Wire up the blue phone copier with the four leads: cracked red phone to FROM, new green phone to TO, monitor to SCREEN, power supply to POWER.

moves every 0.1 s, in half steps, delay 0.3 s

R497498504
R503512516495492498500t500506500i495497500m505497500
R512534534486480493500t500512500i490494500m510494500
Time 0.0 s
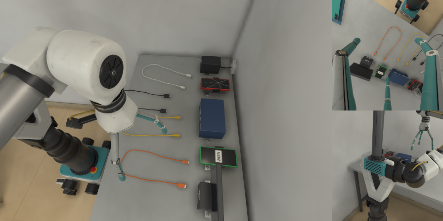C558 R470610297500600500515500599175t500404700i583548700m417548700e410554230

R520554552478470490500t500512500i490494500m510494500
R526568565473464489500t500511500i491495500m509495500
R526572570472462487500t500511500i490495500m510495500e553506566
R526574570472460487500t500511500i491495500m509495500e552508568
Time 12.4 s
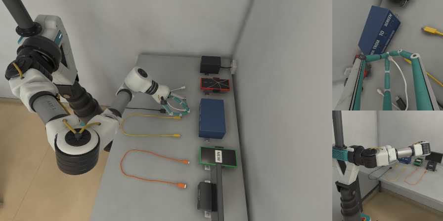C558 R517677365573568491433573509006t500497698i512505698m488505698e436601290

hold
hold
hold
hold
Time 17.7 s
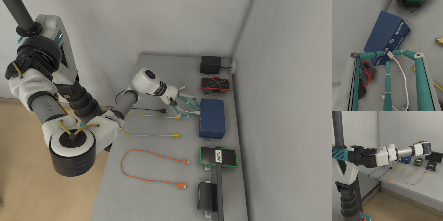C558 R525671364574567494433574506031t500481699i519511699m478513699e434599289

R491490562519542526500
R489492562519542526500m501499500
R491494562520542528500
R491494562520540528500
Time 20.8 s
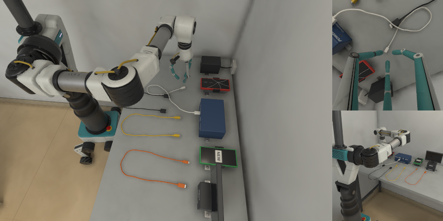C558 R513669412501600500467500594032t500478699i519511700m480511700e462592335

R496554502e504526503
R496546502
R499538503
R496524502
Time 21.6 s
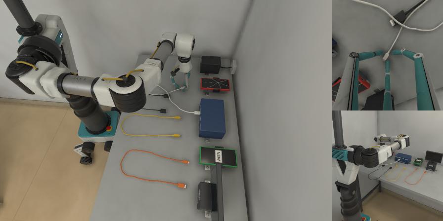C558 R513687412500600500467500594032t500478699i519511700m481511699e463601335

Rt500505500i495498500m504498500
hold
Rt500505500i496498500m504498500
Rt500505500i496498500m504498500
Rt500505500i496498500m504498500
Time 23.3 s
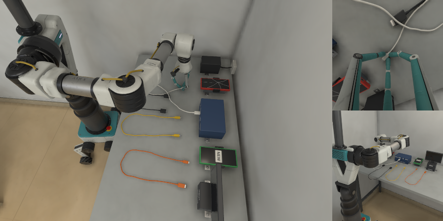C558 R513688412500600500467500594010t500487699i508506699m491507698e463601335

R497468504t500510497i492493496m507493497
R496462502t500508498i494494497m505495498
R498462501
R498470501
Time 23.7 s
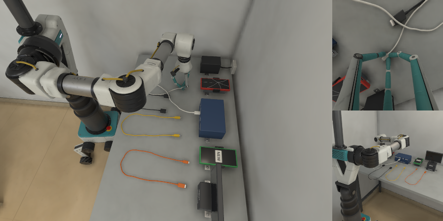C558 R513687412500600500467500594008t500487699i506506698m493507698e463601335

R498478501t500509497i493494497
hold
R498492501
hold
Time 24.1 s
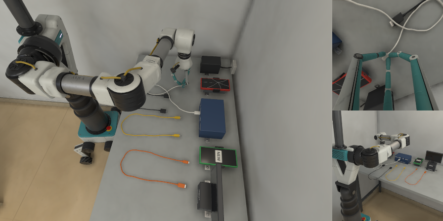C558 R513682412500600500467500594009t500487699i507506699m492507698e463598335

hold
hold
R525492506499516503500
R553488508500530504500
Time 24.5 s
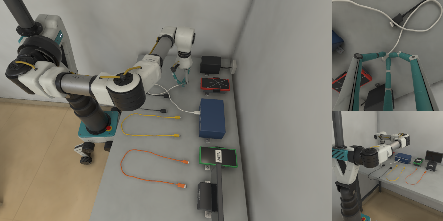C558 R513680412500600500467500594009t500487699i506506699m492507698e463598335

R571486511499538507500e515502566
R573486510499536507500e512498567
R564488505500526504500
R551492500
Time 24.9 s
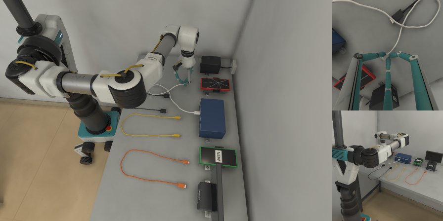C558 R517679413498600500475499597009t500487699i506506699m492507698e464598337

R533496500
hold
R505498502499500498500
hold
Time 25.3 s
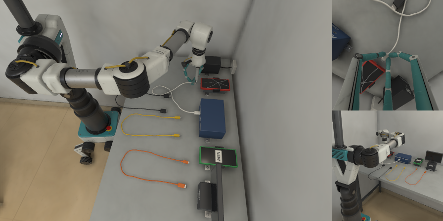C558 R527678413495600501489499599009t500487699i506506699m492507698e465598347

hold
hold
hold
hold
R502496499500502500500
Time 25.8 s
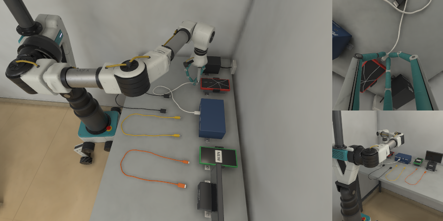C558 R529678413496600500489499599009t500487699i506506699m492507698e466598348

R504496500500506500500
R506496499
R507498501
R507498501
R507498501
R507498501
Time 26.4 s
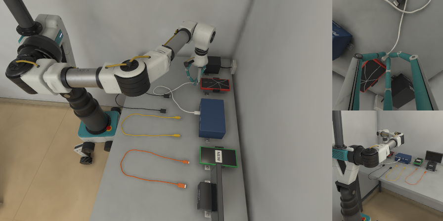C558 R530678413496600501491499600009t500487699i506506699m492507698e466598349

R506498499
R506498499
R506496499
Rt500510497i491492496m507493497
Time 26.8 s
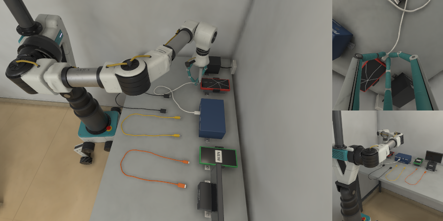C558 R531678413496600501492499600009t500487699i507506699m492507698e466598350

Rt500511496i490492495m508492496
R503498501t500512496i488491495m509491496
hold
hold
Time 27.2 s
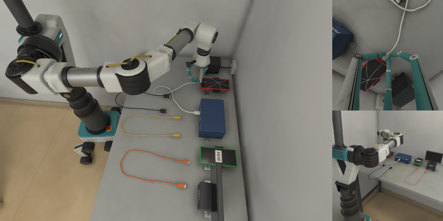C558 R532678412495600501492499600009t500487699i507507699m493507698e466599351

hold
R504496500t500514495i485489493m511490494
R507496501t500518493i480487490m516487492
R509496500i480486490
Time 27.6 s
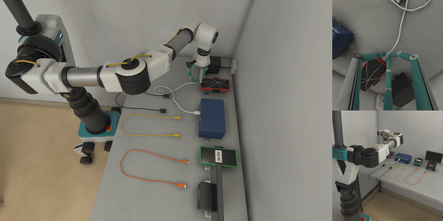C558 R532678412495600501492499600008t500488699i508507699m494507698e466599351

R509496500t500518493
R509496500
hold
Ri479486490
hold
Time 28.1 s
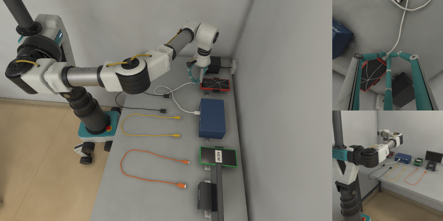C558 R532678412495600501492499600008t500488699i508507699m496507697e466599352

hold
R509496500t500520492i477484488m517485490
R513496499i476484488m518485490
R515496499t500521492
R515496499
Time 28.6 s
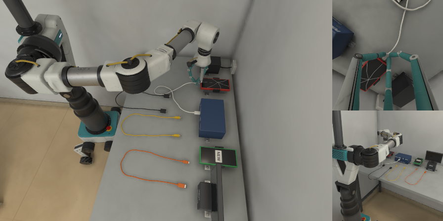C558 R533678412495600501492499600008t500488699i508507699m496507697e466599352

hold
hold
R509498500
hold
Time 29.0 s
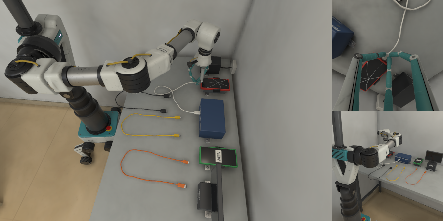C558 R533678412495600501492499600007t500488699i508507699m497507697e466599353

hold
R503496501m514486492
R498496501t500514495i483489492m508490496
R495496503t500501499i497497498m495497501
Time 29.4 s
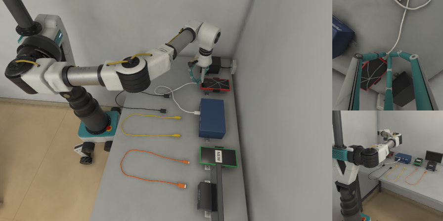C558 R534678412495600501492499600007t500488699i509506699m499507696e466600353

R492496502t500493501i507503500m485503503
R494492501t500492501i509504500m484503503
R494486501t500493501i510505501m484503503
R492468502t500497500i504502501m491502502
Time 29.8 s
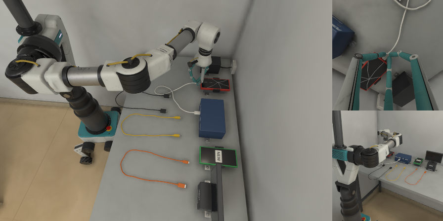C558 R534678412495600501492499600008t500488699i509506699m498507696e466599352

R490450502t500500499m491501502
R482428504t500501500i499499500e497464493
R471422498t500498500i501501500m498501500e493456481
R468436460500504500500m501501499e487462444
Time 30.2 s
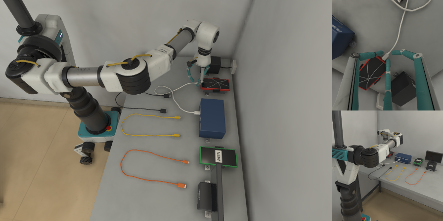C558 R533677412496600501492499600027t500479700i518511700m485510699e466599351

R468460413499508498500e481476407
R470484375499512498500m502500499e472490379
R470496357499512498500m501500500e467498372
R471500353500512500500e458502374
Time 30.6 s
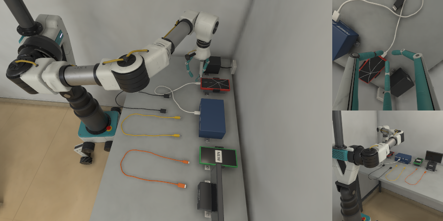C558 R530666411496600501492499600032t500478699i519511700m479511700e465592347

R471502353500512500500e451502377
R472502352500514500500
R471502353498514501500
R472504352497514499500
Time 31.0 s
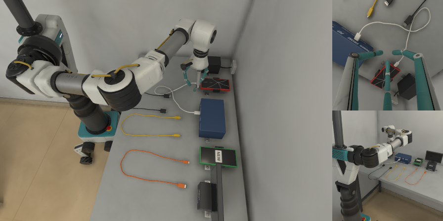C558 R526665394498600501497499600032t500477699i519511700m480511699e460591328

R472502352497514499500
R472502352499512498500e434512407
R471502353499512498500e430510411
R471502353499514498500e429506419
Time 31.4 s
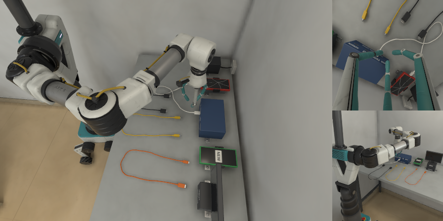C558 R522665368498600501505499600032t500477699i519511700m481511699e451591310

R471502353499514498500
R472502352497514499500
R472506352497514499500
R473506358497512499500
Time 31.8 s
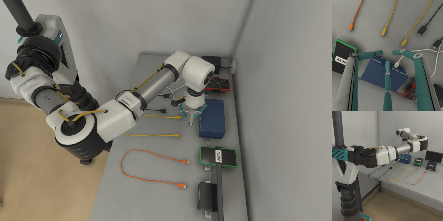C558 R518666345499600501512499599032t500477699i519511700m481511699e440593295

R474506369499512498500
R479504395e455510466
R484504424
R490500456
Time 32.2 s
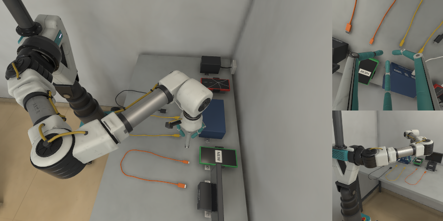C558 R514667322500600500520500598032t500477699i519511700m481511699e429595285

hold
hold
hold
hold
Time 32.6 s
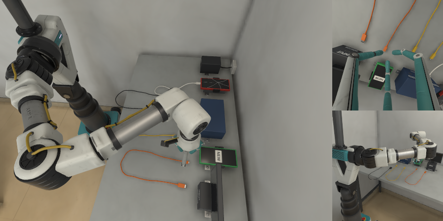C558 R511668307500600500523499597032t500477699i519511700m481511699e422597280

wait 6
R497496504
hold
hold
R497530504500498500500
R497560504499496503500
R497580504
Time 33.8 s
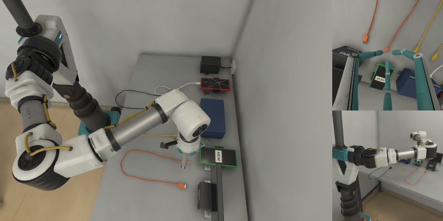C558 R511668306500600500523500597032t500477699i519511700m481511699e422597280

R499578503
R497566504
R496556502e503518501
R496546502e503514501
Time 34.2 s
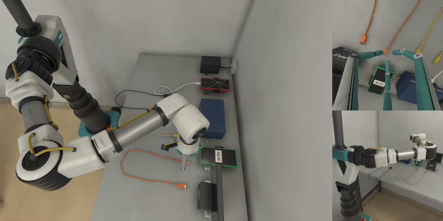C558 R511675307499600500522500598032t500477699i519512700m481511699e423599280

R496538502e504510503
R497524504
hold
Rt500502500i497498500m502499500
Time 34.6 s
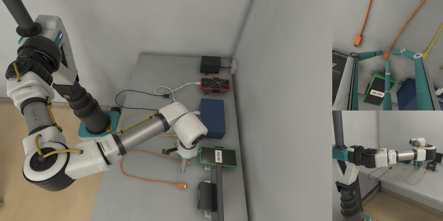C558 R511685307499600500521500598032t500477699i519512700m481511699e423602280

Rt500505500i496498500m504498500
R498504501500500500500
Rt500505500i495498500m504498500
Rt500505500m504498500
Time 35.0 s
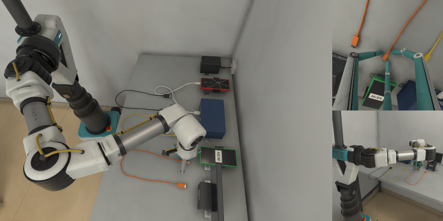C558 R511688307500600500521500598031t500478699i519510699m481510699e423602280

Ri496498500
Rt500505500i496498500m504498500
Rt500505500i496498500
Rt500499500i496498500m499500500
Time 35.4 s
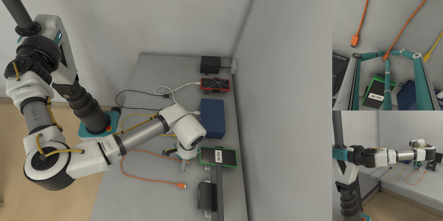C558 R511688307500600500521500598021t500484699i516509699m485508699e423602280

Rt500499500i496498500
R496506502i496497500
Ri496498500
Ri496498500
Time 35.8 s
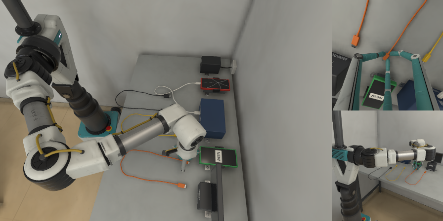C558 R511687307500600500521500598016t500487700i512507699m486509699e423602280

Ri496498500
Ri496498500
Ri496497500
Ri496497500
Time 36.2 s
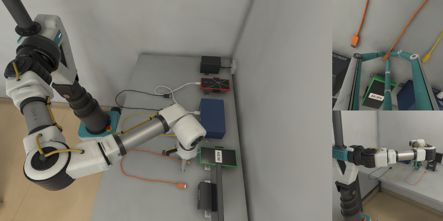C558 R511688307500600500521500598016t500486700i510506699m485509699e423602280

Ri495497500
hold
Ri495497500
Ri499499500
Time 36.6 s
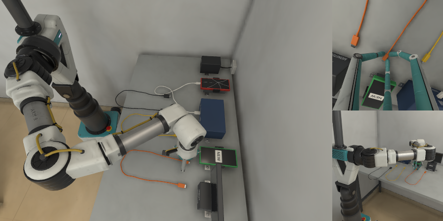C558 R511687307500600500521500598015t500485700i509505700m485509699e423602280

Rt500505499i494497498m505497499
Rt500509497i489494496m510494497
Rt500512496i485491494m513492495
R496504502t500512496m511493495
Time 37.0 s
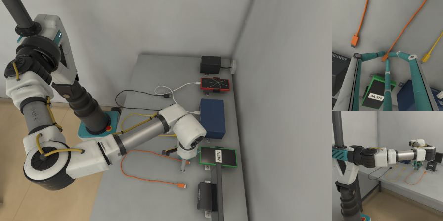C558 R511687307500600500521500598014t500485700i507504700m485509699e423602280

R496496502m509494496
R497488504
R497478504
R499466503t500509497i492492495m506495497
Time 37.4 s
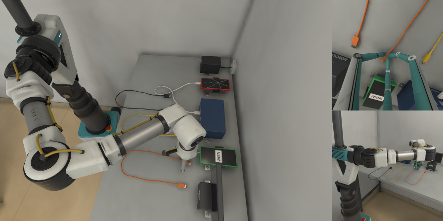C558 R511688307500600500521500598007t500487699i503505699m491506698e423602280

R499460503t500508498i494493497m504496499
R499460503
R496468502
R496478502m505496498
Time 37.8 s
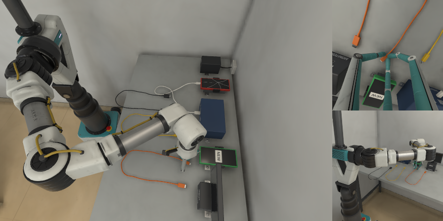C558 R511686307499600500521500598006t500487699i502505699m491506698e423602280

R496486502
hold
hold
hold
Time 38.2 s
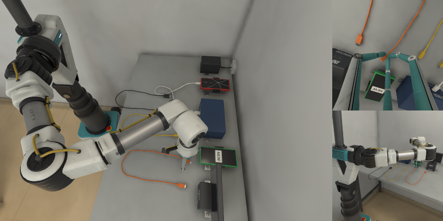C558 R511681307500600500521500598007t500487699i502505699m491506698e423601280

hold
R501494511501486502500
R502490519501470502500
R504488527502458504500
R505488529502454504500
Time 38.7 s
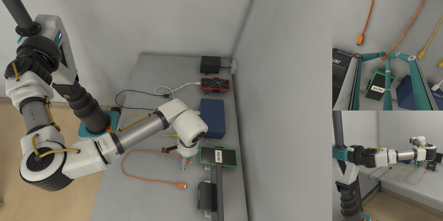C558 R511680307499600500521500598007t500487699i502505699m491506698e423600280

R508488527503456505500e527490520
R513490523502462504500e527492520
R522490514
R528492509501486502500
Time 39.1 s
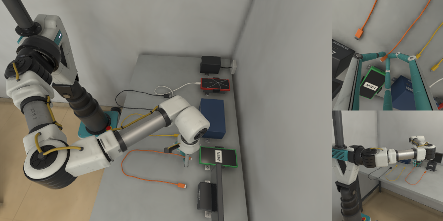C558 R512679310498600500504500600007t500487699i502505699m491506698e425600281

R523496502
R514498502500498500500
hold
hold
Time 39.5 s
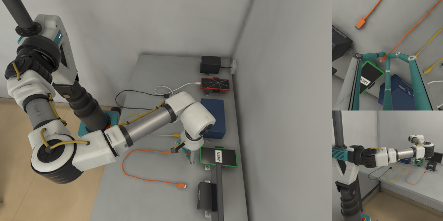C558 R514678312496600501487499599007t500487699i502505699m491506698e429599284

hold
hold
hold
hold
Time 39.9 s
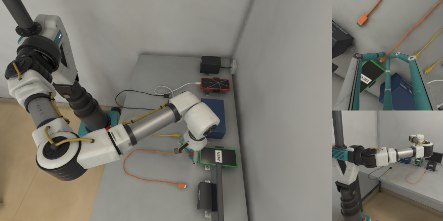C558 R517678312496600501486498599007t500487699i502505699m491506698e431599286

hold
R501496502
R504496503
R505496502
R505496502
R505496502
R507496501
R507496501
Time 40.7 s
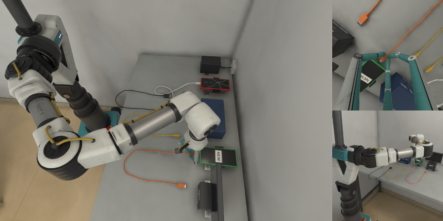C558 R517678312496600501487498599007t500487699i502505699m491506698e431599286

R507498501
R505498502
R505496502
hold
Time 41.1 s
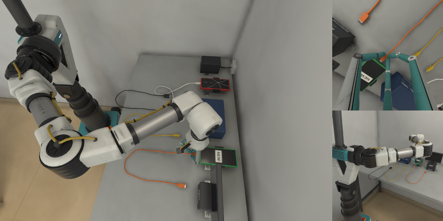C558 R519678312496600501487498599007t500487699i502505699m491506698e432599287

R503496501t500509497i492492496m506495497
Rt500510497i491491495m507494497
Rt500511496i489490494m508494496
Rt500512496m509493496
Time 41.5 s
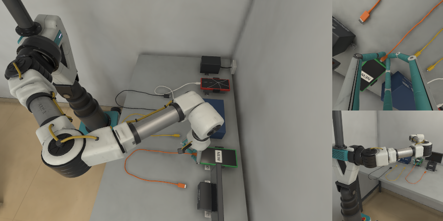C558 R519678312496600501487498599007t500487699i503505699m491507698e433599288

hold
Rt500514495i486488492m511492495
R504496503t500518494i481486490m516489493
R505496502t500518493i480485489m516488492
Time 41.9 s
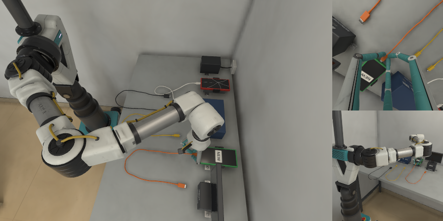C558 R519678312495600501487498599006t500487699i503505699m492507698e433599288

R510496502
Rm516488492
R510496502
hold
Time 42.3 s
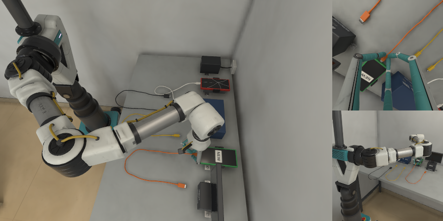C558 R519678312495600501487498599005t500488699i503505699m493507697e433599288

hold
hold
R502494504t500516495i481486491m512489494
R494494505t500514496i483487492m511490495
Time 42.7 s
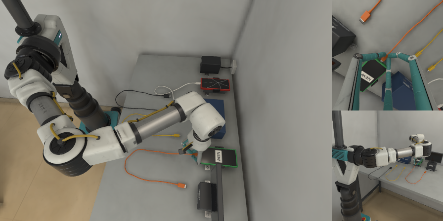C558 R520678312495600501487498599005t500488699i504505699m494507697e434599288

R487494506i484488492m509491495
R483494506t500513496i485488493m509491496
R481496507500506500500i487489493
R481496507501512502500t500509497i492492496m505495498
R486496504501514502500
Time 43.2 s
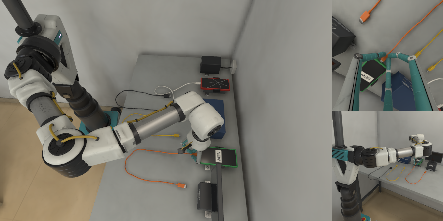C558 R519678312496600501487499599005t500488699i502505699m493507698e433599288

Ri493492496
hold
hold
hold
